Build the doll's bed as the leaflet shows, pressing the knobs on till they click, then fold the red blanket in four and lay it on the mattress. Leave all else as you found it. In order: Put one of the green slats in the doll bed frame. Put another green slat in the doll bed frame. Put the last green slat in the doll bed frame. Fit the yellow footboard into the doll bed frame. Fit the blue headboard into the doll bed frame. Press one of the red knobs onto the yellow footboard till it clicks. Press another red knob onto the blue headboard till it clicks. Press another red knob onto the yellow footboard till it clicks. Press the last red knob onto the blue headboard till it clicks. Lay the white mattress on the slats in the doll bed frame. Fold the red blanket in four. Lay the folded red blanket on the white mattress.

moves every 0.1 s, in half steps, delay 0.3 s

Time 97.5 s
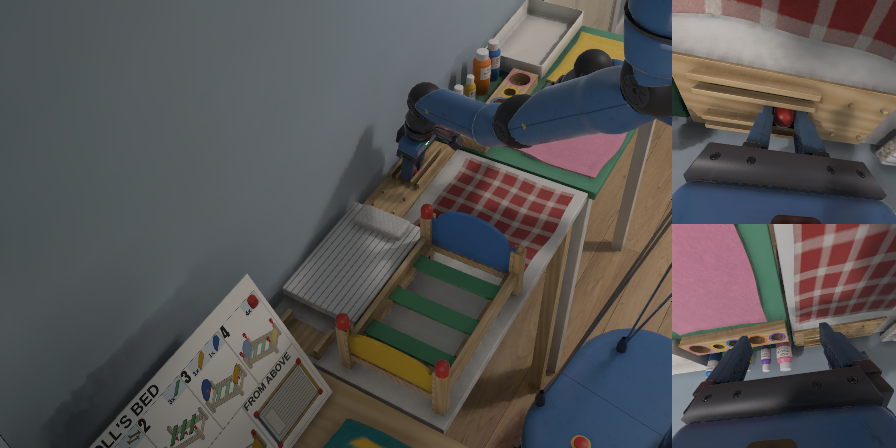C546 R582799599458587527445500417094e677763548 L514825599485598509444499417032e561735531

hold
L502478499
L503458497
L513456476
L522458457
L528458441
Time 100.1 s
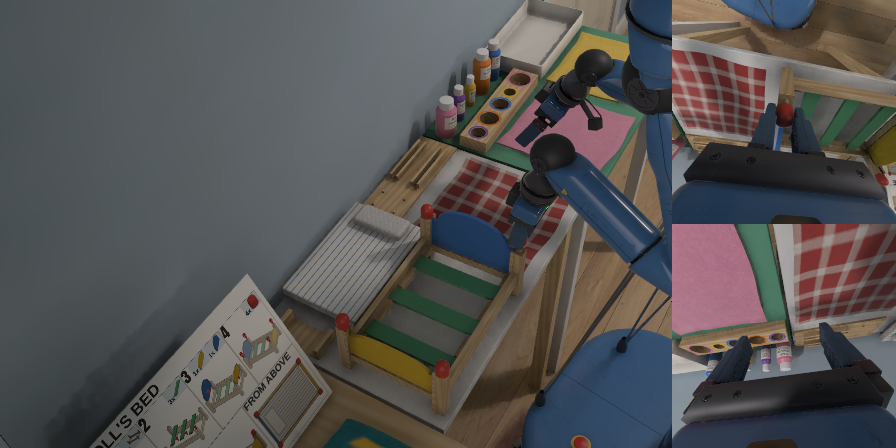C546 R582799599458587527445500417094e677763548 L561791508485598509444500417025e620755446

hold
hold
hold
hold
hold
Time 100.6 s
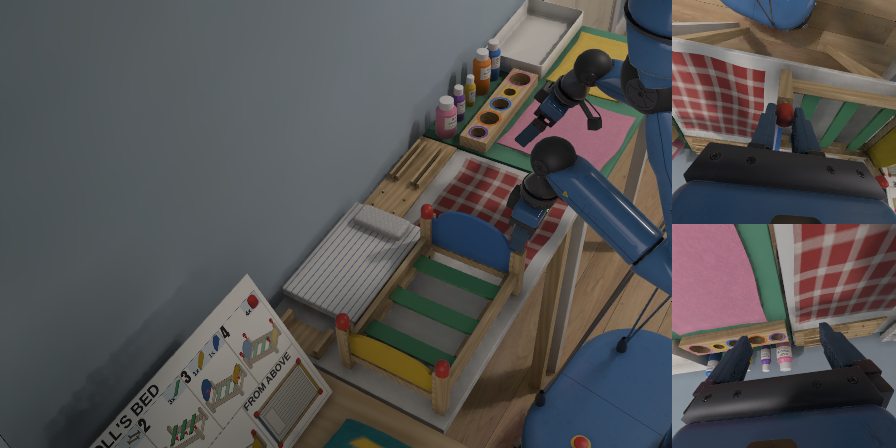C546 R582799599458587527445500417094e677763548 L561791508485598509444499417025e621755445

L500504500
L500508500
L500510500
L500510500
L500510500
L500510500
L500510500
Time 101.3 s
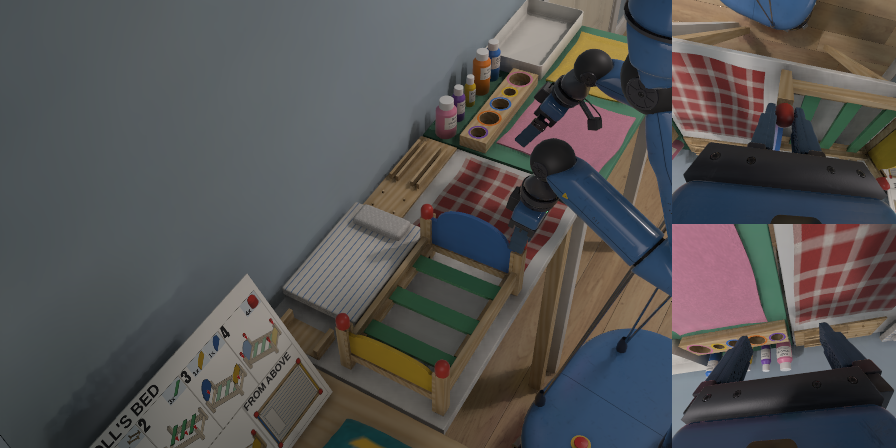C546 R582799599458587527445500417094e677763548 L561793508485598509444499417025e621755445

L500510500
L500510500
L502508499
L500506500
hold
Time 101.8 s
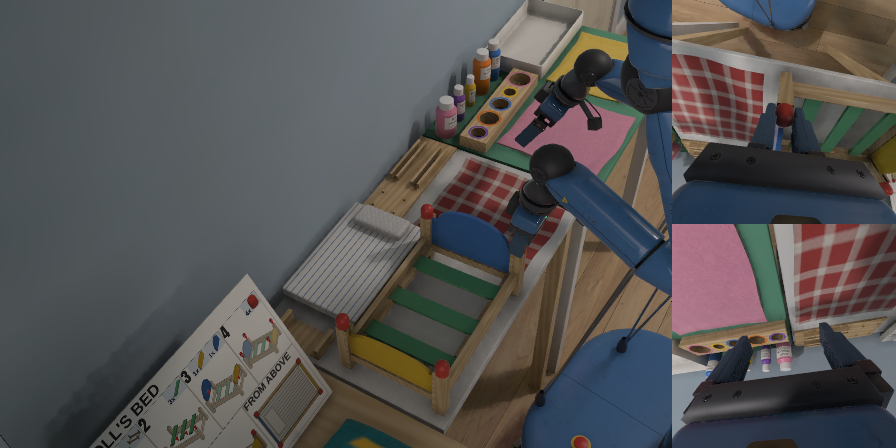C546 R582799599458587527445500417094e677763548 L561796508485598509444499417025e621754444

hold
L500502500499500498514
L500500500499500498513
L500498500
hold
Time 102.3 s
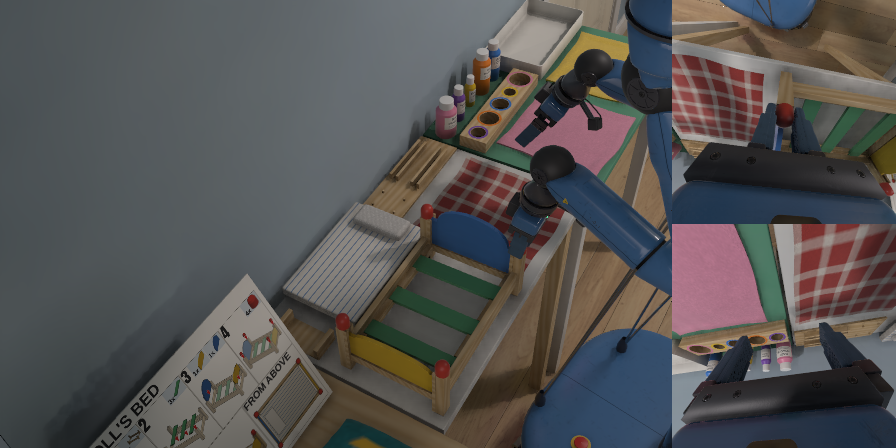C546 R582799599458587527445500417094e677763548 L561796508485598509444499417025e622754444

hold
hold
hold
hold
L498476501
L494454505500500500534
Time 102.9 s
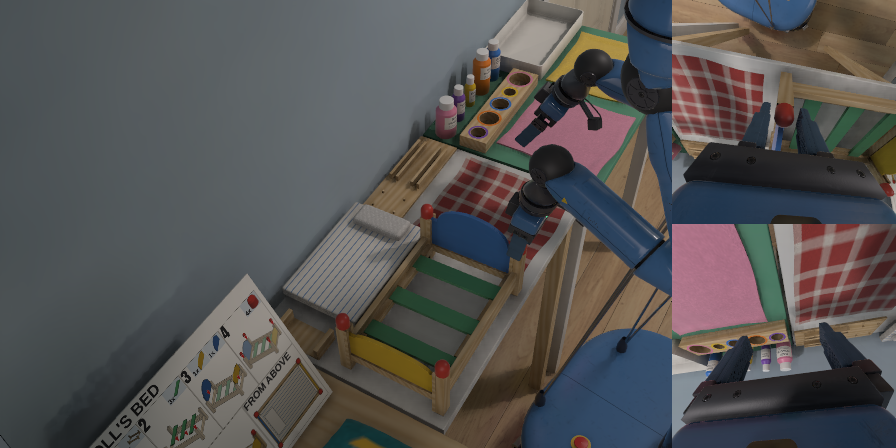C546 R582799599458587527445500417094e677763548 L561796508486599509444500417038e621754445

L468458521
L436472543
L411482559
L398490569
L392496572500498500500
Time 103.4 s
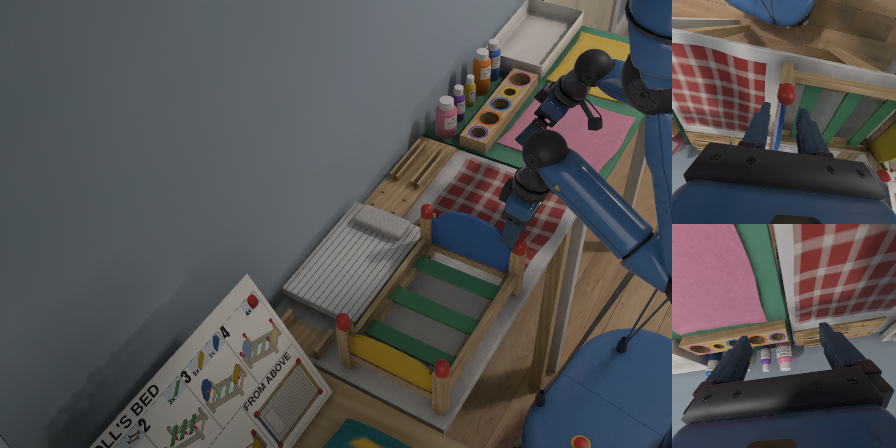C546 R582799599458587528445500417094e677763548 L556788512486598509444500417044e618757450

L392500572
L394502571
L396504570
L394510571
L394516571
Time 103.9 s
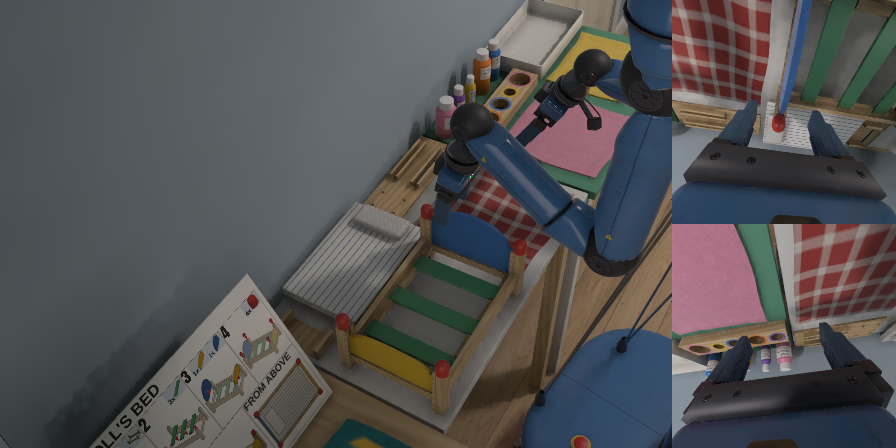C546 R582799599458587527445500417094e677763548 L526787531486599509445500417072e592763476

L398524569
L404532564
L428540549
L457544531
L482528513
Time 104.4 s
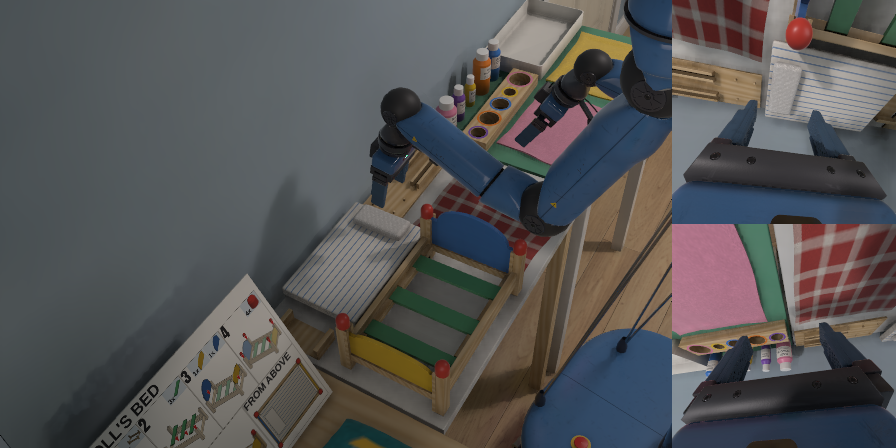C546 R582799599458587527445500417094e677763548 L497791550486599509445500417072e568756496

L497510503
hold
hold
hold
hold
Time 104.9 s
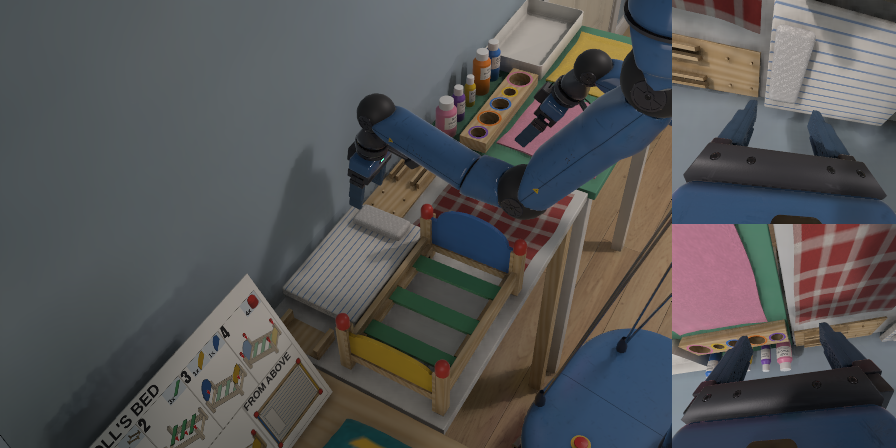C546 R582799599458587527445500417094e677763548 L488798556486599509445500417072e559751502

hold
hold
L502522499
L504544498
L504552498
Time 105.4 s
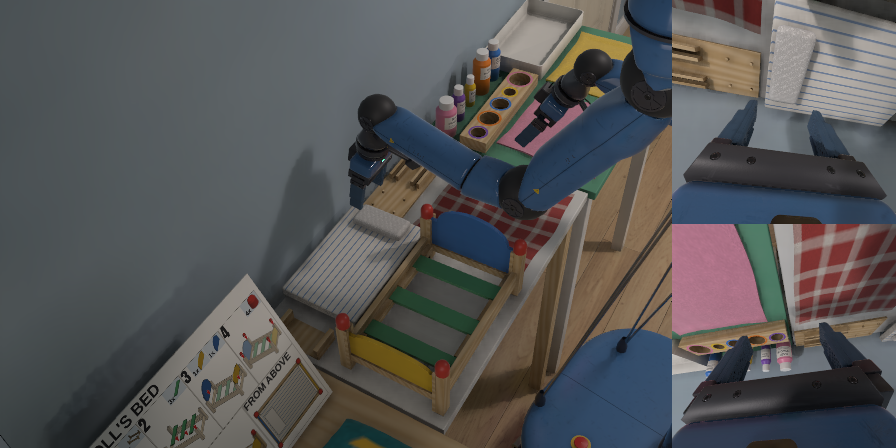C546 R582799599458587527445500417094e677763548 L488798556486599509445500417072e560751502

L502550499
L502542499501502502500
L500534500
L500530500
L500526500
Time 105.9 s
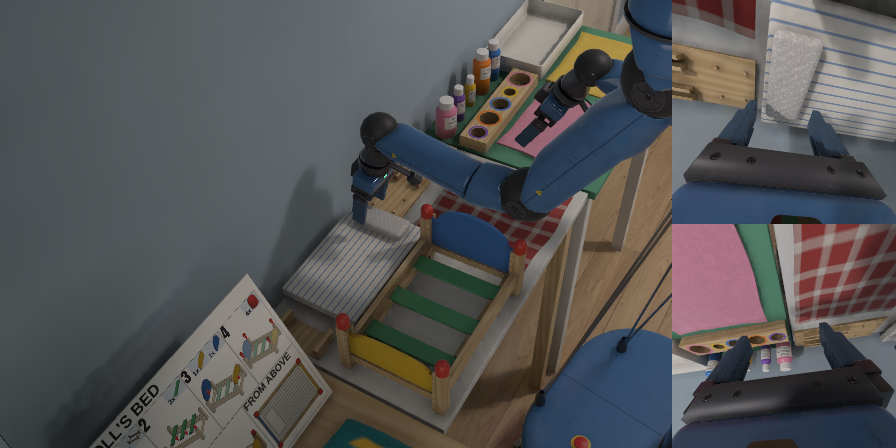C546 R582799599458587527445500417094e677763548 L489810555486599509445500417072e561752501

L500516500
hold
hold
L500498500500500500460
L500500500500500500460
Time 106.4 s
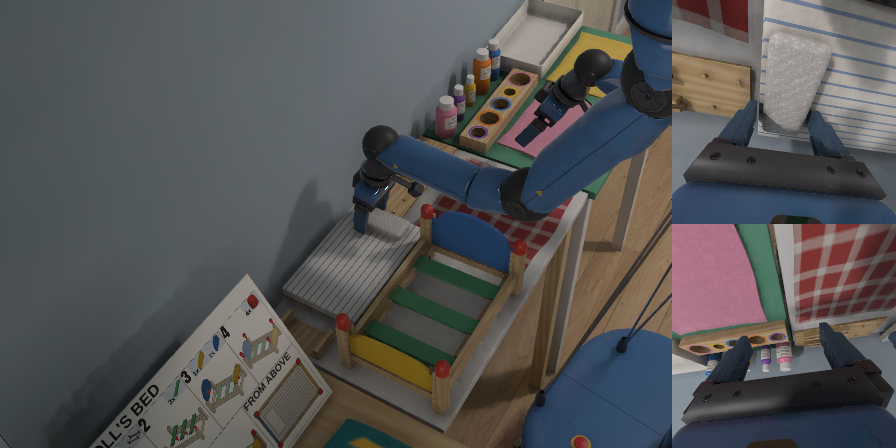C546 R582799599458587527445500417094e677763548 L489817556485598509444500417072e561752501

L500500500500500500460
hold
L500500500500500500460
L500500500500500500490
L500498500500500500490
L499500498500500500490
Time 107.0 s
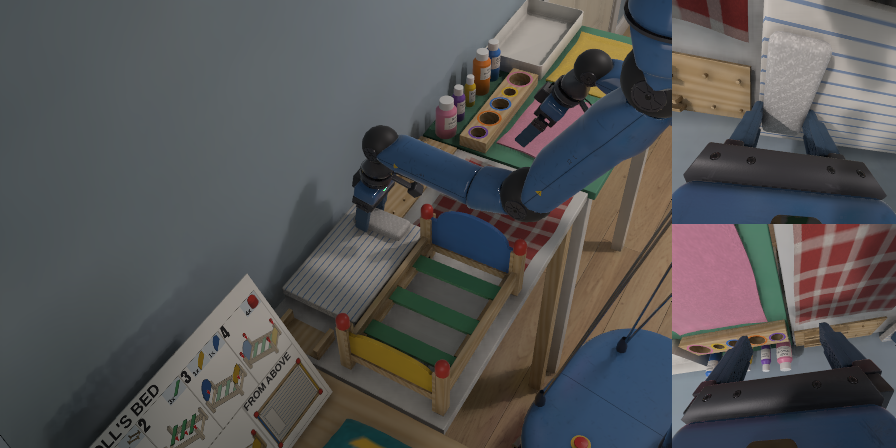C546 R582799599458587527445500417094e677763548 L489817556485598510444500417055e561752501

hold
L502498499
hold
hold
L500500500
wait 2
L500468500
L500434500
L500410500
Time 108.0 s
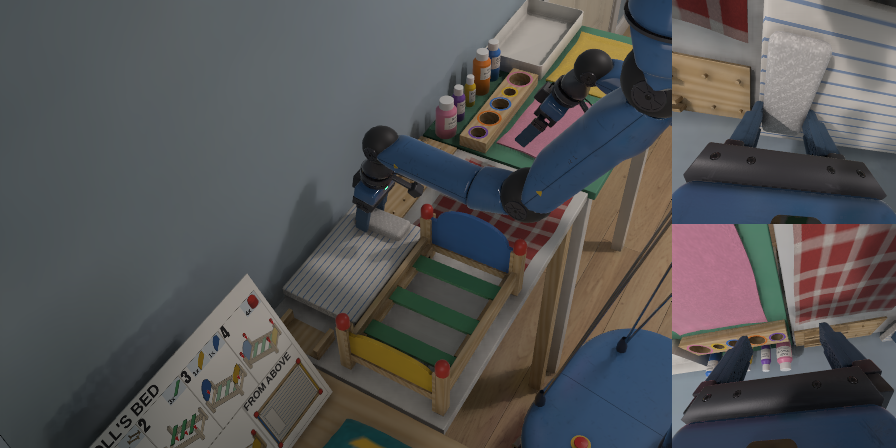C546 R582799599458587527445500417094e677763548 L489817555485598509444500417055e561752501

L502396499
L500386500
L505388496
L532410465
L560436435503500501500
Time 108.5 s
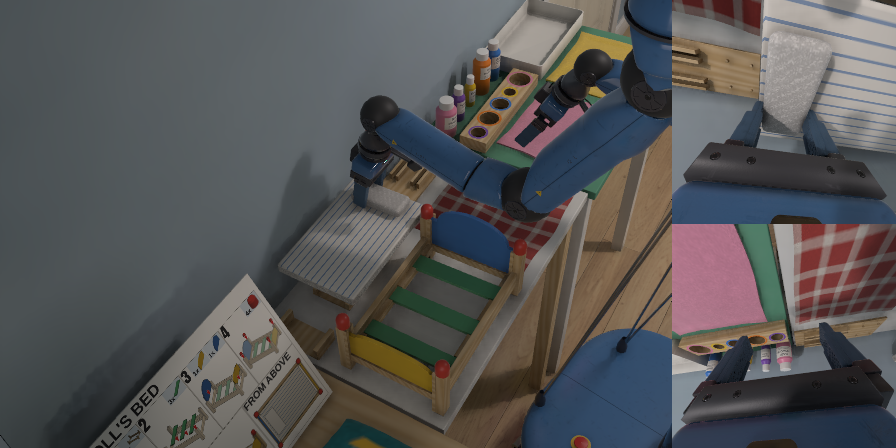C546 R582799599458587527445500417094e677763548 L489795555485598510444500417055e561752501

L578460416507500506500
L585476408509500509500
L588488409512500512500
L586496410512500512500
L584508410510500513500
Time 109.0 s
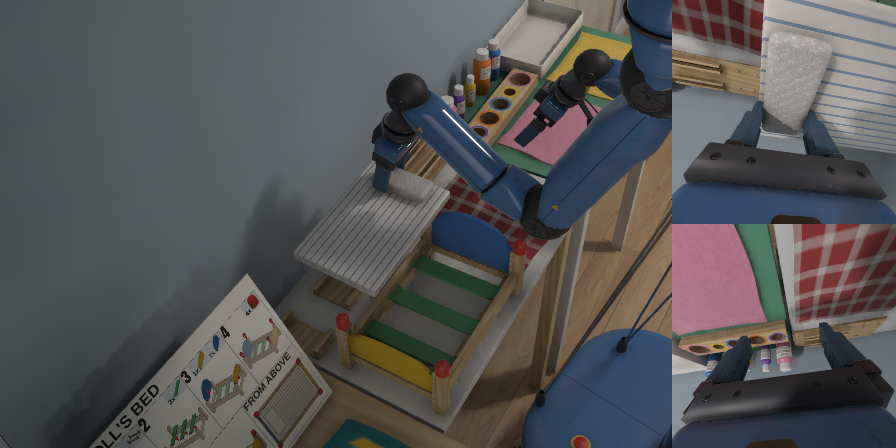C546 R582799599458587527445500417094e677763548 L503776541481597514444501417055e568757494

L578522416510500513500
L557534438510498511500
L536540464508498507500
L517528484504500505500
hold
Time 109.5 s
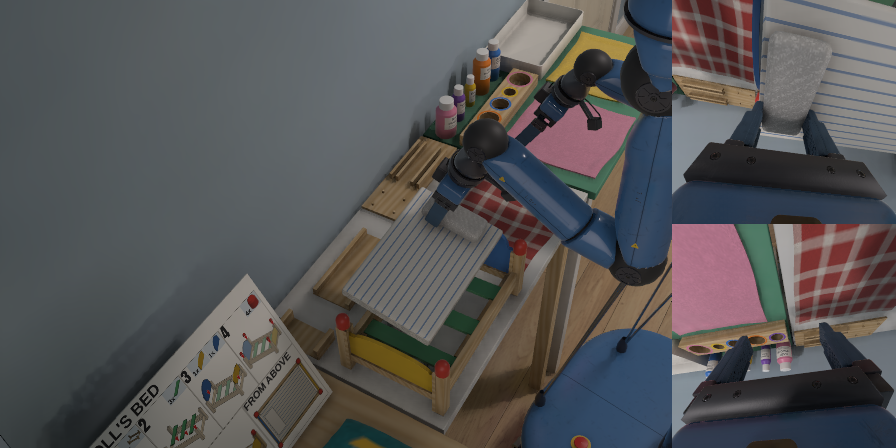C546 R582799599458587527445500417094e677763548 L525778517470592525444504417055e601763471

hold
hold
hold
hold
hold
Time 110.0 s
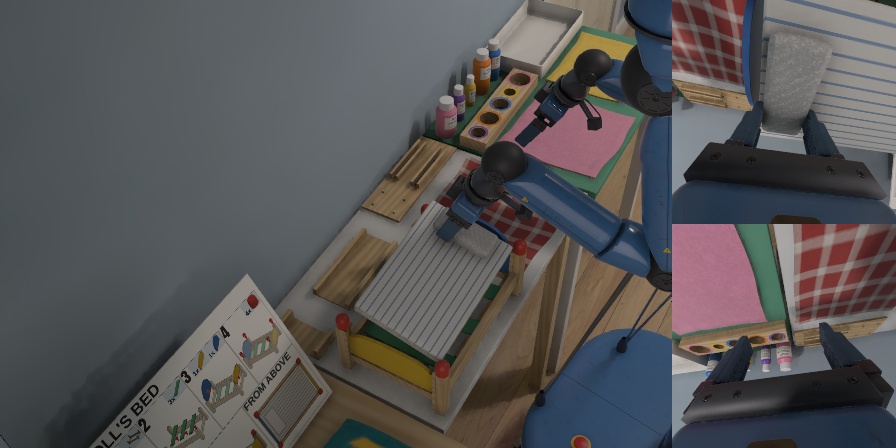C546 R582799599458587527445500417094e677763548 L528783514467590528444505417055e614761465

hold
hold
L496520502491500491500
L495542503486500480500
L493552503484500474500
L492552502482500475500
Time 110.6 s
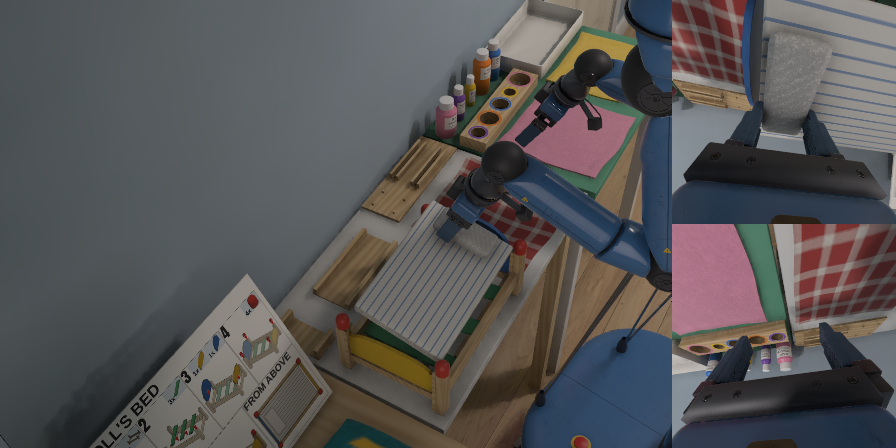C546 R582799599458587527445500417094e677763548 L529783514467590528444505417055e614761465

L496544502485500483500
L498538501491500491500
L502536499
L502534499
L502530499
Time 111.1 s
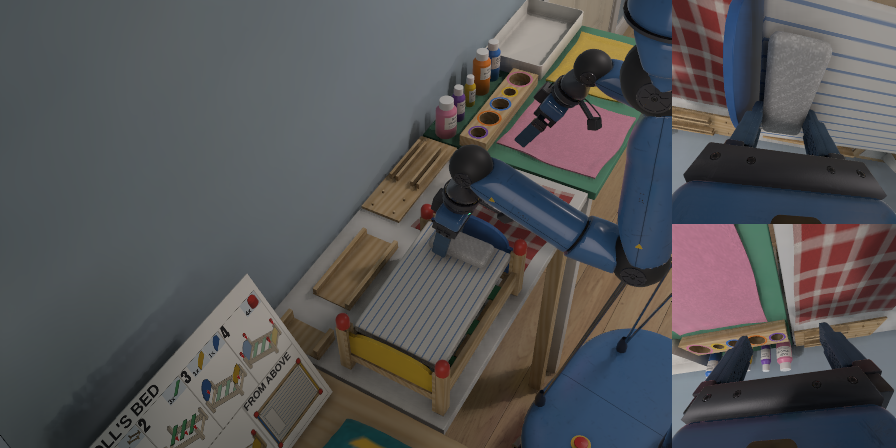C546 R582799599458587527445500417094e677763548 L527796515486598514445504417055e602763470

L500526500498500501500
L500524500
L500520500
L503512501
hold
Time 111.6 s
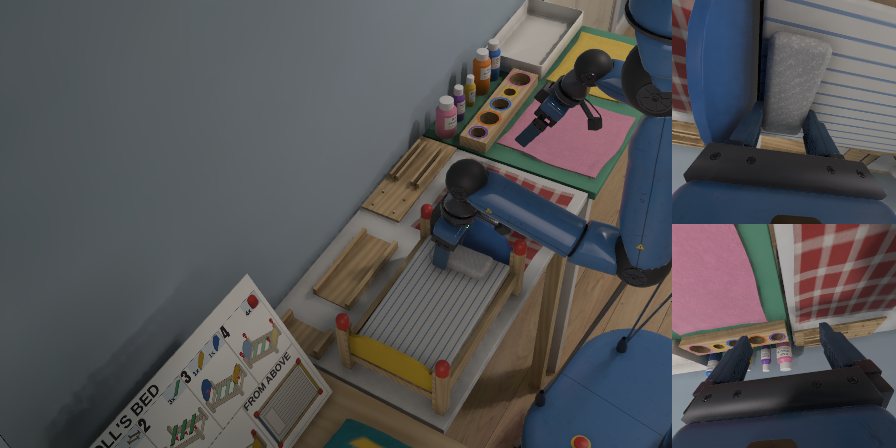C546 R582799599458587527445500417094e677763548 L527806515488598513445504417055e603763470

hold
hold
L500500500500500500500
hold
hold
hold
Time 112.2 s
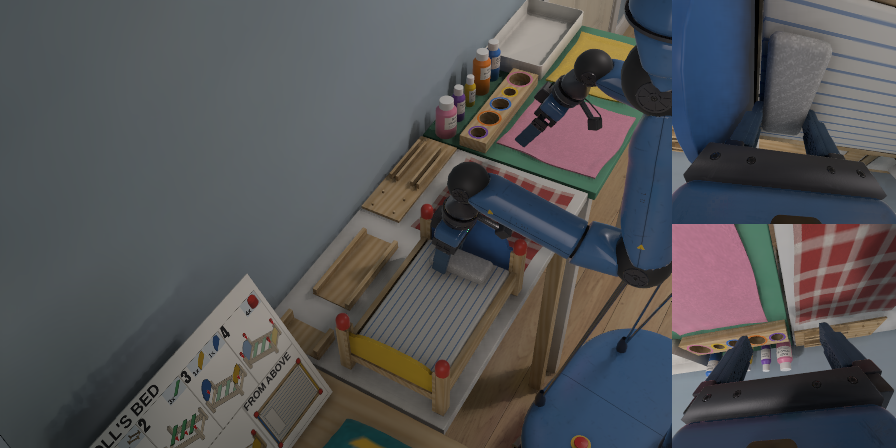C546 R582799599458587527445500417094e677763548 L527808515486598510445501417055e603763469

hold
L500500500502500499515
L500500500504500498506
hold
L500500500504500498500
hold
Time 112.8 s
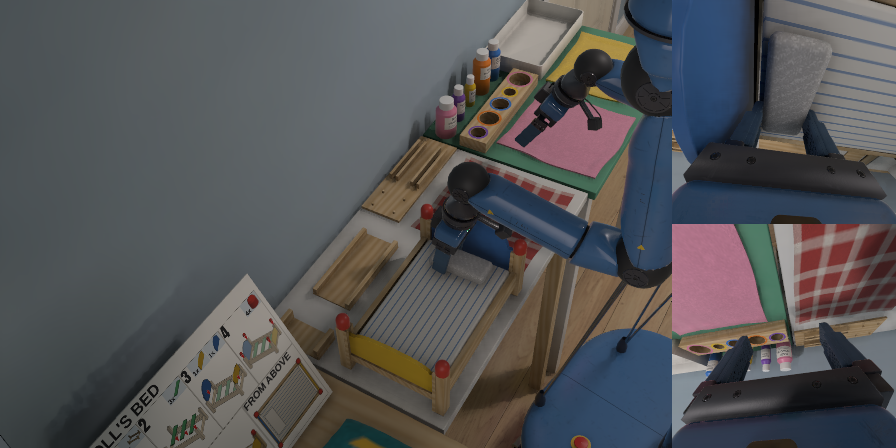C546 R582799599458587527445500417094e677763548 L527808515486598510445500417055e603763469

hold
L501500502
hold
hold
R500500500500502500460 L500496500
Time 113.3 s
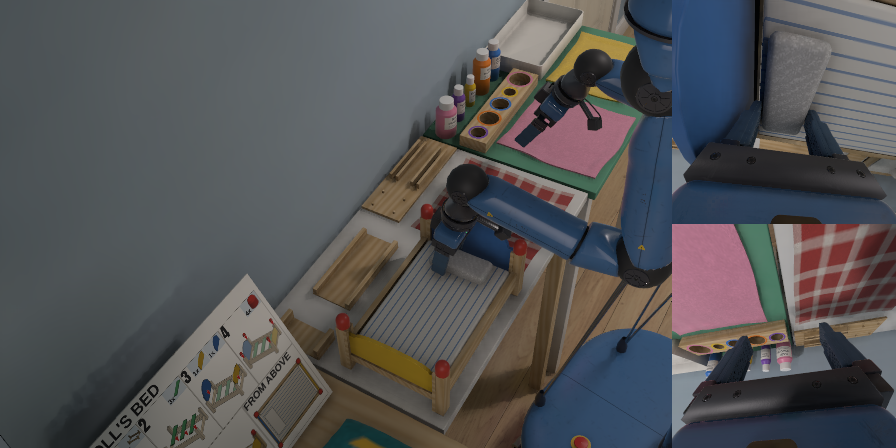C546 R582799599458587527445500417094e677763548 L527808515487598512445503417061e604763469

R498502496496514500460 L500476500
R495504494490526498460 L500452500502496499479
R494506492486538498500 L498434501509486505500
R493508490483546497460 L495422503517474512500
R495512489483548497471 L495412504524464513500
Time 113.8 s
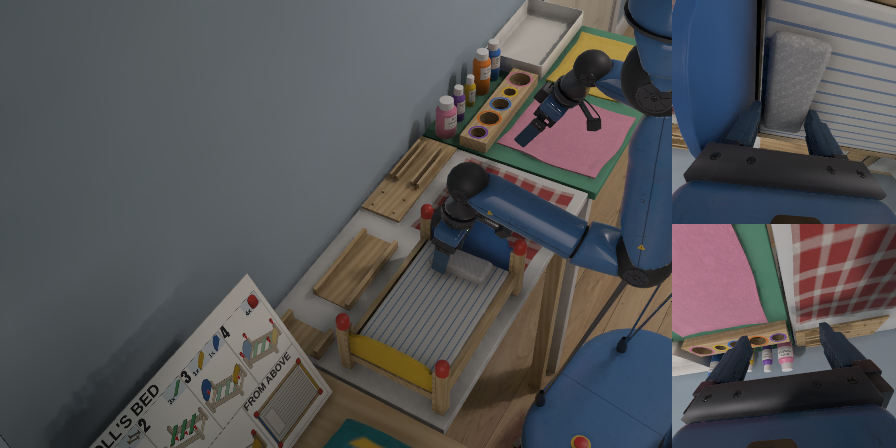C546 R582799599460587528441499419094e676763549 L527806515486598512445503417061e603763469

R495516489483548497500 L496404506527458512500
R495518489481548498500 L500400513528456509500
R495518489481548498500 L507404525529454506500
R493518490480548496500 L524432553529452500500
R492518488480548496500 L539470579525452493500
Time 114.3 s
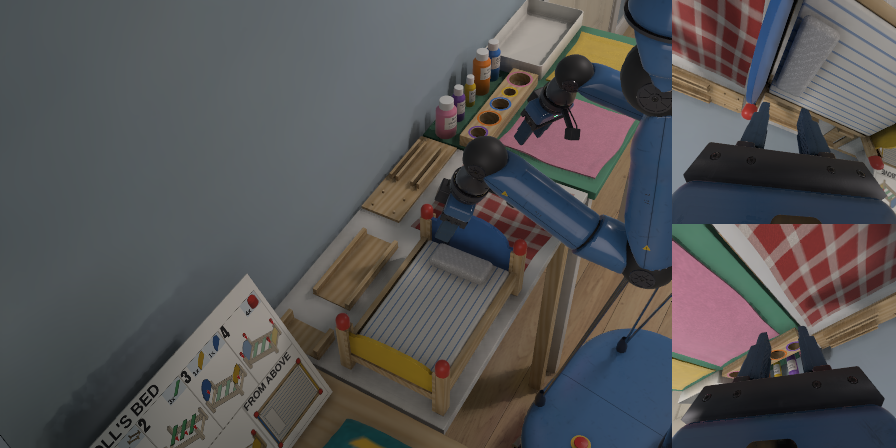C546 R580802596474592529413491452039e669763552 L526783516473593523468514406040e606763468

R494520487483548497500 L542520582519452484500
R494520487483548497500 L542564571516454477500
R494518487481548498500 L536588554509454472500
R494518487481548498500 L528598538501456469500
R494518487481548498500 L523598525496458467500
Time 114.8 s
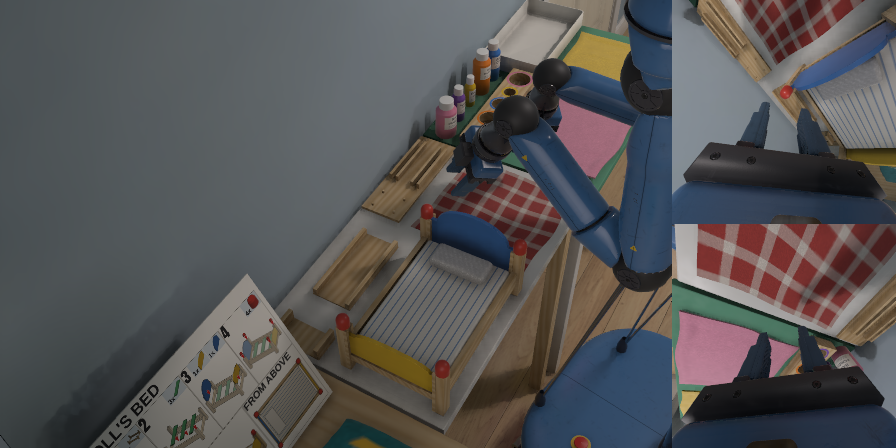C546 R579808593489597520401489499039e660763555 L533771532463588529513536408040e602763467

R494518487483546497500 L520596515490458465500
R493514490486540498500 L517594508487460466500
R496512491488532499500 L512588503483462468500
R497506495493518499500 L511572499483466473500
L507556497486472480500
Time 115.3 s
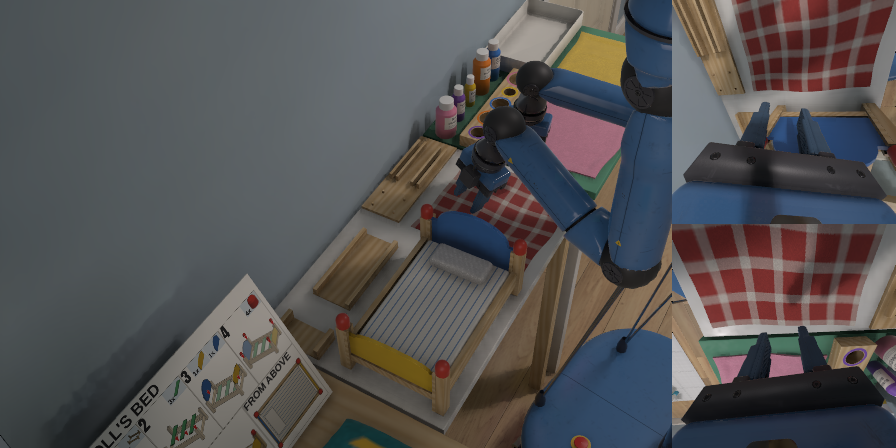C546 R577813589498600506411496545039e652761558 L541797542480597516560525424040e598763471

L504530498492486488500
L502508499
hold
L502498499500500500500
L500498500
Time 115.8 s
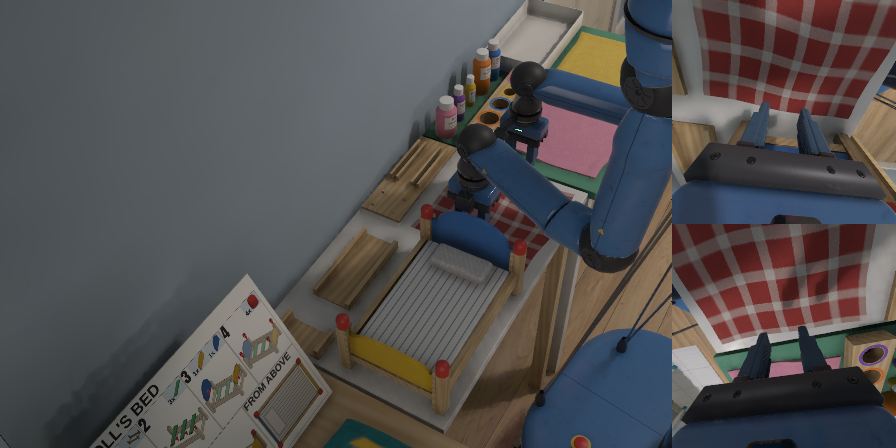C546 R576815588500600500419500558039e651761559 L543815542500600500582500442040e591763479

hold
hold
R497520497 L498520501
R494540496 L497540499
R492546497 L497546499
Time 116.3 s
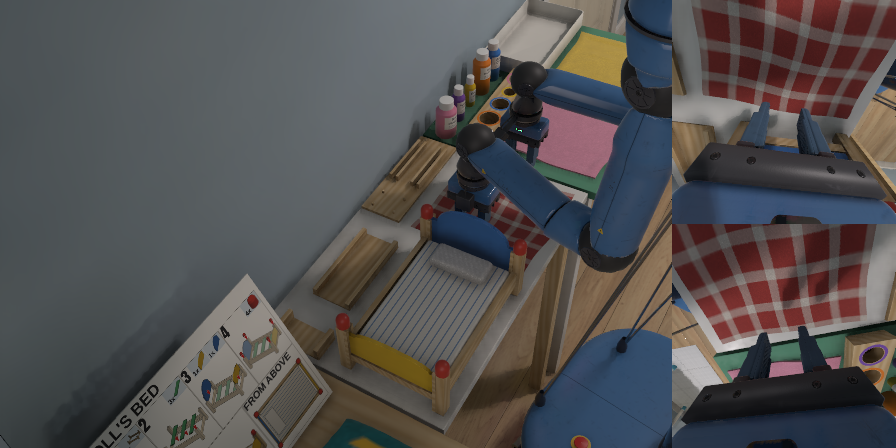C546 R576815588500600500418500558039e651761559 L543815542500600499582499442040e591763479

R492542497 L498542501503502501500
R495530498 L498532501
R497520499 L500520500500500500500
R499516498 L500516500
R502514499500502500500 L500516500
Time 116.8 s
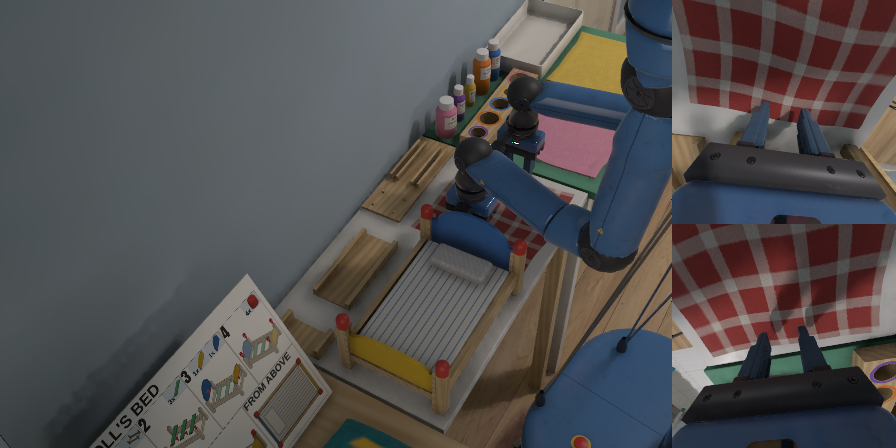C546 R575824588500600500418500558039e649761559 L542824542500600500581500442040e591763479

R500510500
R500504500
hold
hold
hold
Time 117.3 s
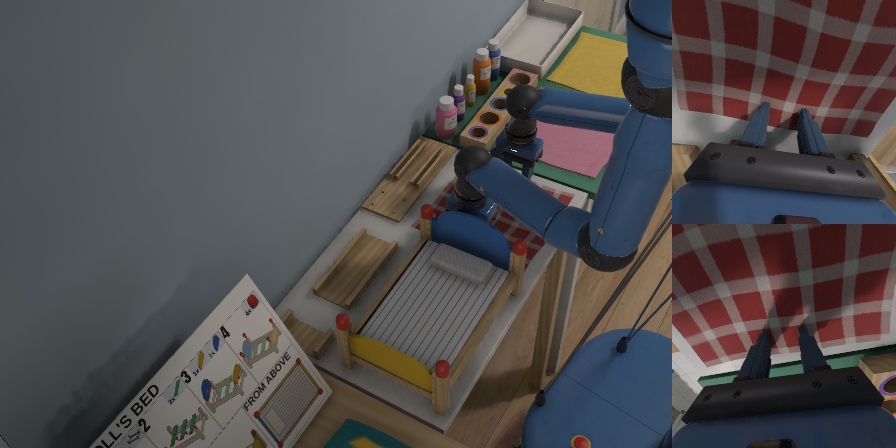C546 R574828587500600500419500559039e649760560 L542828542500600500581500442040e591763479

R500506500
R500506500498500501490 L500504500500500500490
R501506502
R502506504500500500490 L499504498500500500490
R503508503500500500490 L498504496
R503508503500500500490
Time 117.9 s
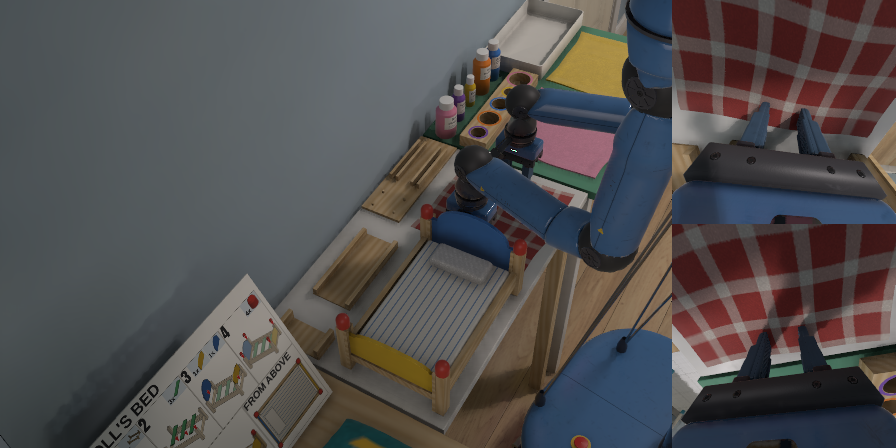C546 R574828587500600500419500558039e649760560 L542828542500600500581500442040e591763479

R503506503500500500490 L497504497500500500490
R504508505500500500490 L497504497500500500490
R504508505500500500491 L496504495500500500490
R504508505500500500494
hold
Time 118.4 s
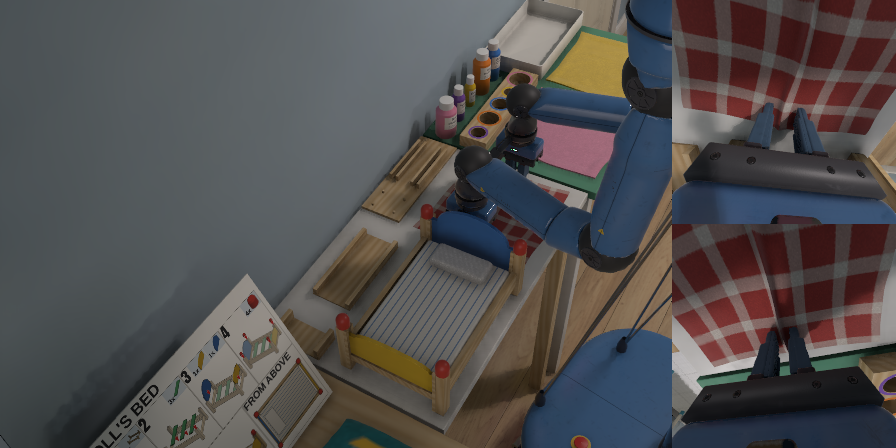C546 R575828588500600500419500558017e649760560 L542828542500600500581500442030e591763479

L498504496500500500490
L498504496500500500490
L499504498498500501494
L499506498498500501494
L499504498499500498495
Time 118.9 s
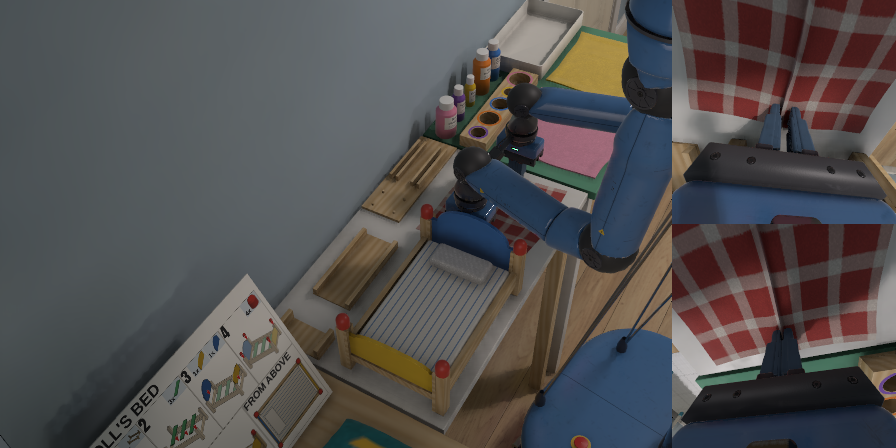C546 R575828588499600500419499558003e649761560 L542828541500600501581500442011e591763479

hold
L498506501500500500495
hold
L499504498
hold
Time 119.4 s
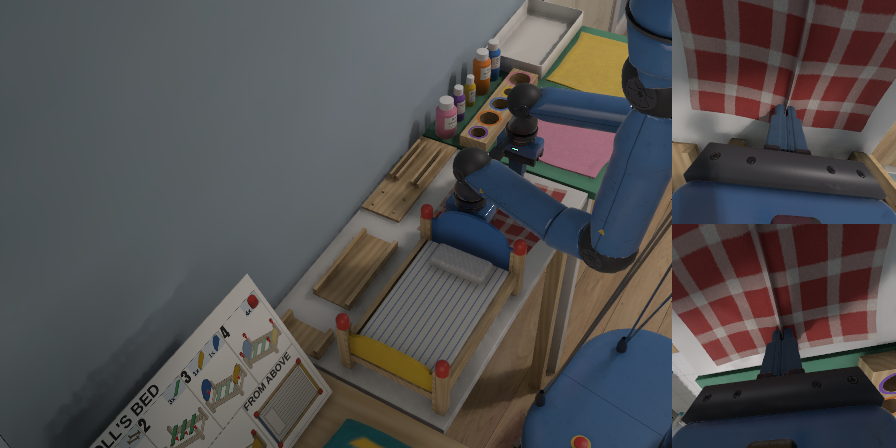C546 R575828588499600500419499558003e649761560 L542828541500600501581500441003e591763479

hold
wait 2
R499476507503500501500 L495474504501500502500
R495446513504500505500 L492444510503500505500
R491422515506500508500 L489424514503500507500
R493416514506500508500 L489416514506500508500
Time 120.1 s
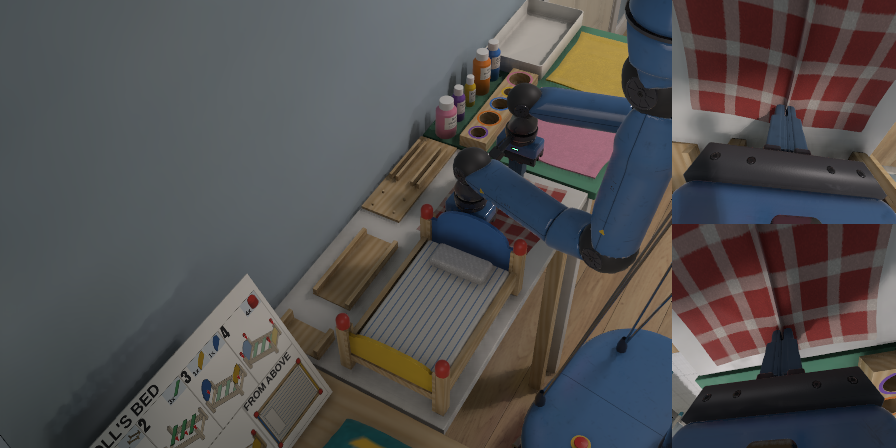C546 R575828588499600500419499558003e649761560 L542828541500600501581500441002e591763479

R492420517508500507500 L490420516507500510500
R493428519509500509500 L490430516508500512500
R493434519510500511500 L491436518509500514500
R496440520510500513500 L493440519509500514500
R496442520511500515500 L493442519509498514500
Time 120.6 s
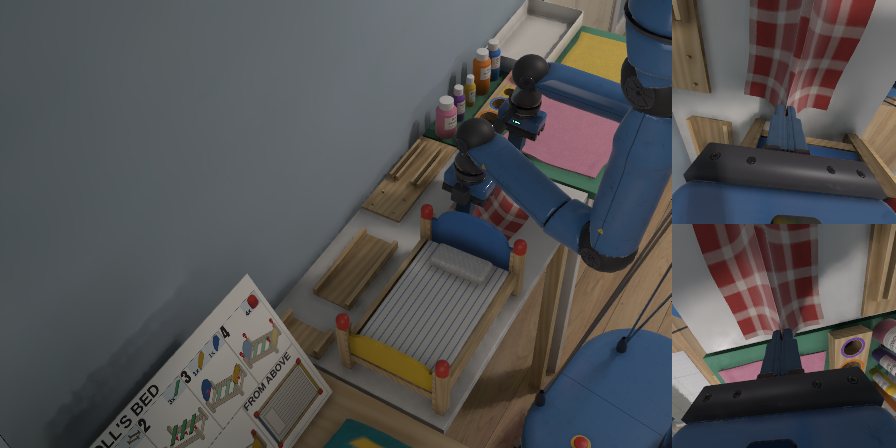C546 R573809592492600505419491558002e651761560 L539808545493600506581509442002e591763479

R495448518510502513500 L494446516510500513500
R498468510 L495468509506500508500
R499490503501500502500
hold
hold
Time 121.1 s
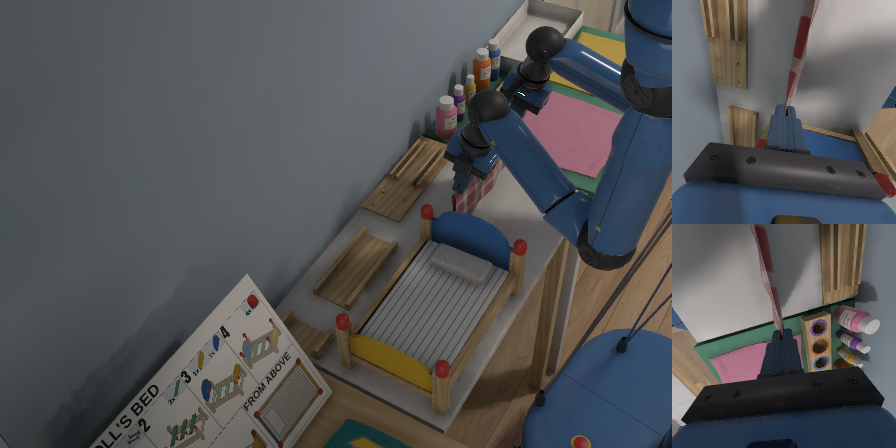C546 R571792597480597514422475557002e652761559 L537792550480597515579525443002e591763480

hold
hold
hold
hold
hold
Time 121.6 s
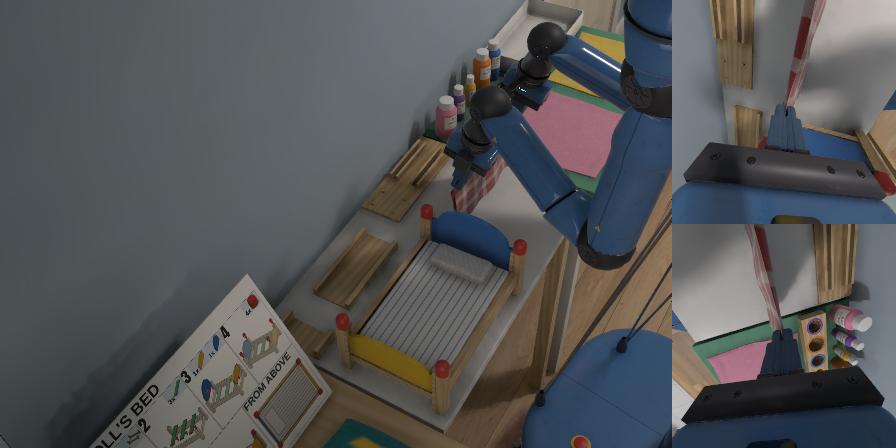C546 R571791597479597515422474557002e652761559 L536791550479597515579526444002e591763480

hold
hold
hold
hold
hold
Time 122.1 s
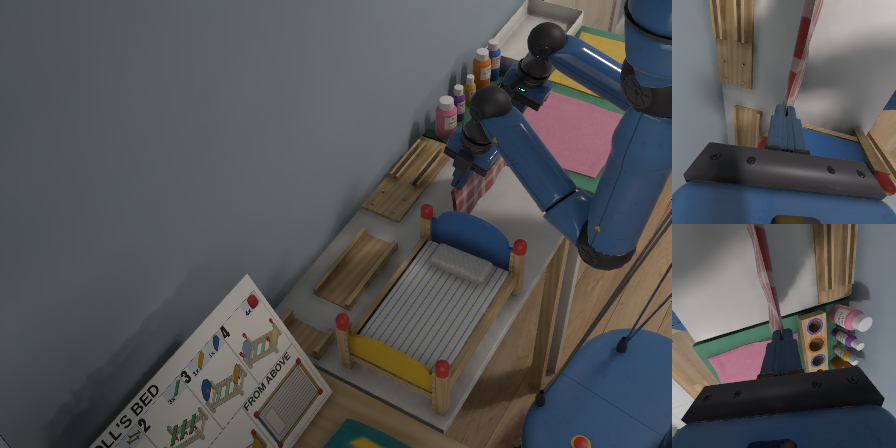C546 R571791597479597515422474557002e652761559 L536791550479597515579526444002e591763480

hold
hold
hold
hold
hold
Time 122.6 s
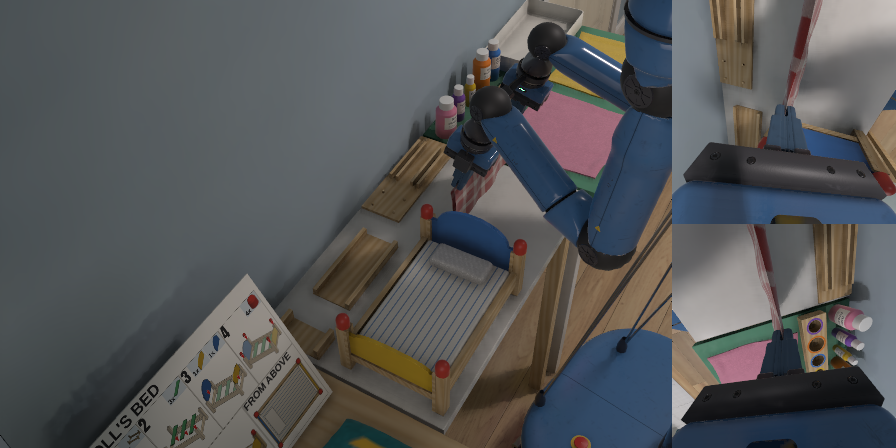C546 R571791597479597515422474557002e652761559 L537791550479597515579526444002e591763480

hold
hold
hold
R507522497503500503500 L506520495502500504500
R516544492507500506500 L515544489503500507500
